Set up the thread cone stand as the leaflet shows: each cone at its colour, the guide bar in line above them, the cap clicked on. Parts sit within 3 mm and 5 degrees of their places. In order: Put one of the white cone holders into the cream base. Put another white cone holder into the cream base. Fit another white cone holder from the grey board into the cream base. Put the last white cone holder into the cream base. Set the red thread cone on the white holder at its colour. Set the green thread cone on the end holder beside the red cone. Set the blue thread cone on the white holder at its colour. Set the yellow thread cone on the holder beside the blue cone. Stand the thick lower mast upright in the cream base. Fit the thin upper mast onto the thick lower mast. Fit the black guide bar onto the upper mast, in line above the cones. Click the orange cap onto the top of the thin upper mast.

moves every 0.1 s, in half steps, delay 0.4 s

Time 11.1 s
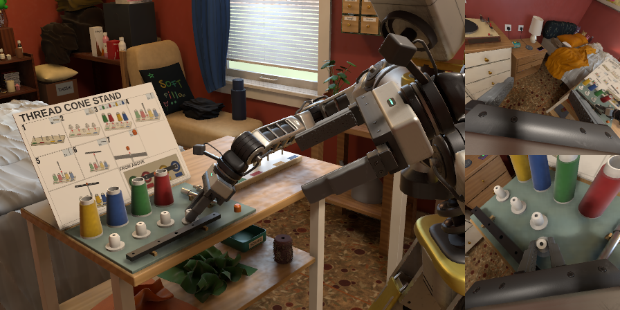C520 R467647545433574492488500599023e553605602 L516557394412546510504487599110e587596363

R507456519500504500500
R519452548500510500500
R528462581500516500500
R535472598500518500500
R536478602499518498500
R536480602501520497500
R539480603502520499500
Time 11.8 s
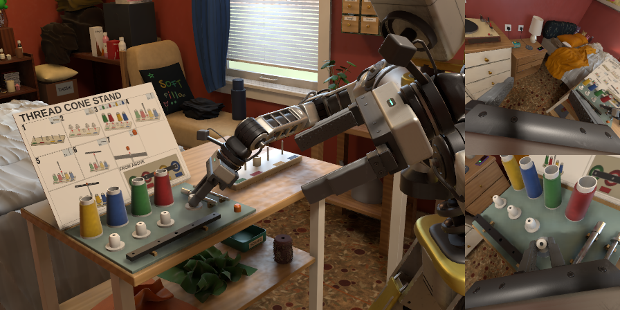C520 R470638553433574496494500600023e555601606 L516557394412546510504487599110e587596363

R539480603500520500500
R537480604500520500500
R536482602500520500500
R536488596500518500500
R528500575502514499500
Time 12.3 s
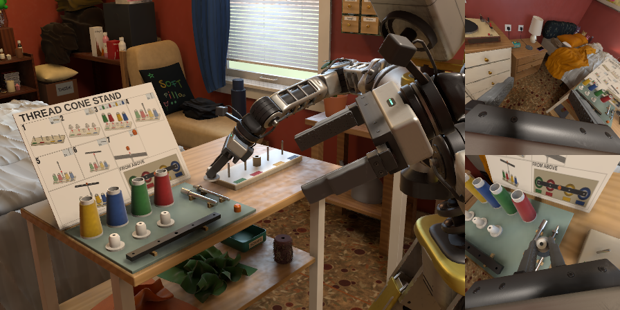C520 R481631584434574510514500599023e576576618 L516557394412546510504487599110e587596363

R520512550502510499500
R510512526
R504504509500502500500
hold
hold
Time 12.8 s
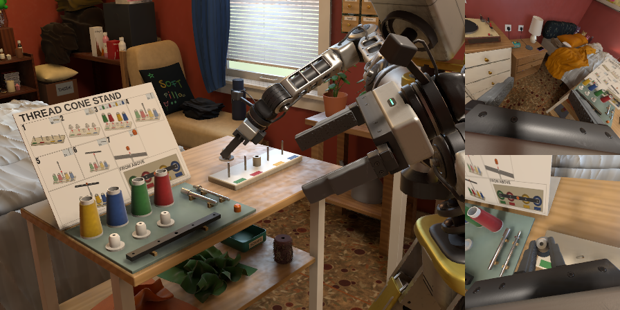C520 R489630605436574519528499596023e585559618 L516557394412546510504487599110e587596363

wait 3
R497508499
R497516499
R498524501
R499528498
R499538498
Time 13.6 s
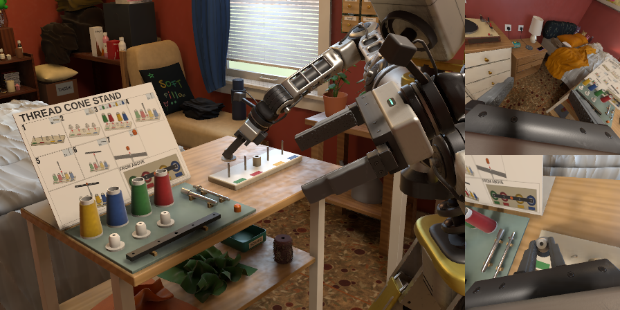C520 R490631607436574520530499595023e586558618 L516557394412546510504487599110e587596363

R500546500
R500540500
R500528500
R500512500
hold
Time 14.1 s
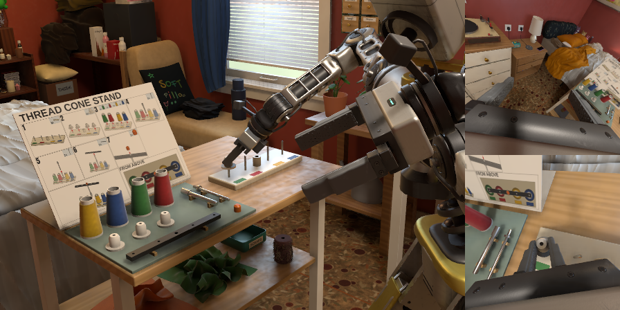C520 R489638607436574521530499595023e584562618 L516557394412546510504487599110e587596363

hold
R500500500500500500515
hold
hold
hold
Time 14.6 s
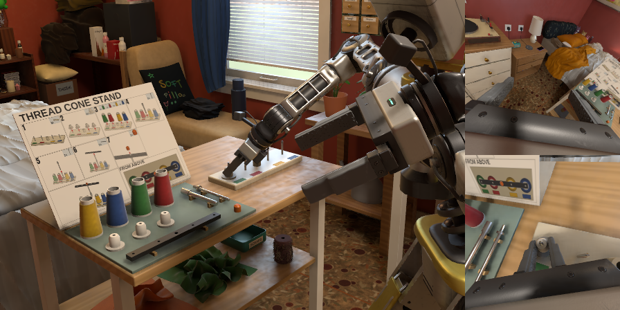C520 R489644607436574520530499595023e582566618 L516557394412546510504487599110e587596363

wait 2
R513480495500498500500
R523458487500496500500
R515448466501492502500
R498452441499488503508
R472474423498484501500
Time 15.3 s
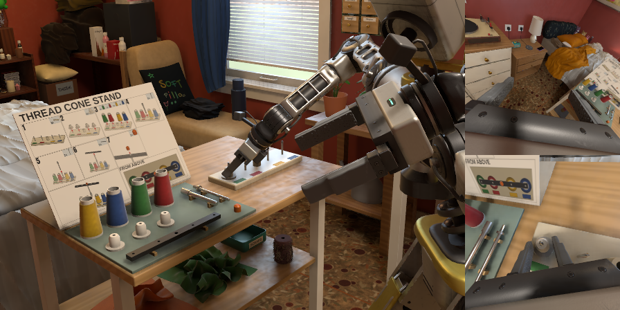C520 R490644607436574520530499596038e582566618 L516557394412546510504487599110e587596363

R448498413500484500500
R438510408501484502500
R438510408501482502500
R438510408501482502500e431594478
R438510408499484503500
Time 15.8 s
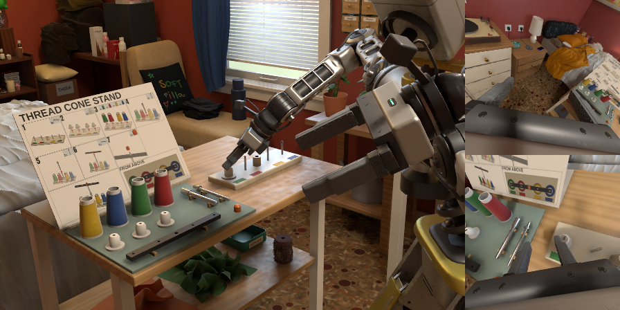C520 R487634590433574512518500598046e581568618 L516557394412546510504487599110e587596363

R438510408499484503500
R438510408501482502500
R440510410501482502500
R445508414499484503500
R456508432498488501500
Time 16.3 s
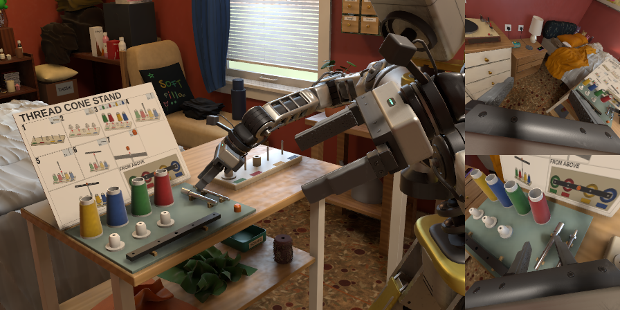C520 R469636564431572501502500600046e562594611 L516557394412546510504487599110e587596363

R467506451500490500500
R483502474
R495500493
hold
hold
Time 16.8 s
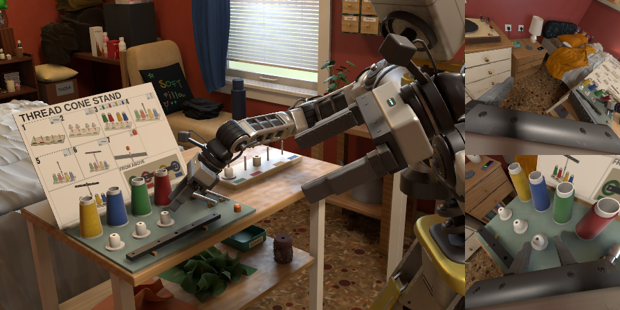C520 R456639545431572492489500599046e547604600 L516557394412546510504487599110e587596363

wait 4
R496516500
R488532498
R488538498
R491532499
R496518500
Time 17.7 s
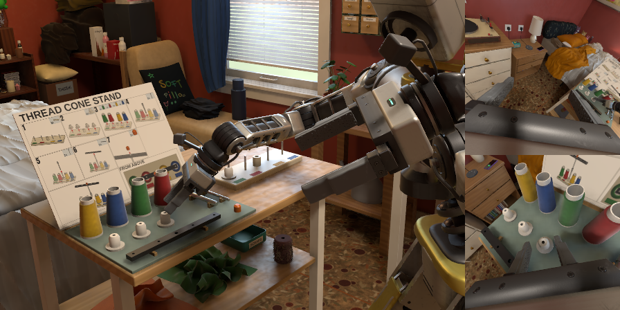C520 R455639543431572491487500599046e545606597 L516557394412546510504487599110e587596363

hold
hold
R500500500500500500460
R500500500500500500460
R500500500500500500460
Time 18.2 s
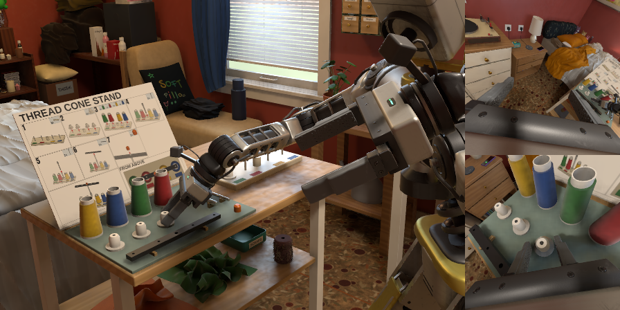C520 R452647543431572491487500599046e545608595 L516557394412546510504487599110e587596363

R500500500500500500490
R500500500500500500490
R498500501500500500490
hold
R500500500
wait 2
